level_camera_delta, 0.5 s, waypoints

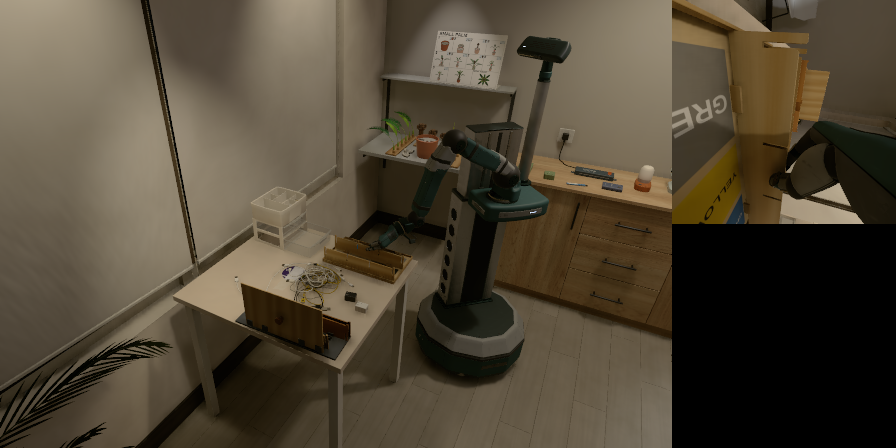R 141 1085 1647, -75 58 30, -45 -12 -89, 0, tips 16 40 124, 17 53 126, 6 45 63. Base. Camera 1151, 0 51 86, 100 0 0

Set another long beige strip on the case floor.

R499507500500500500500t502513495i502486495m500500500 B500500500
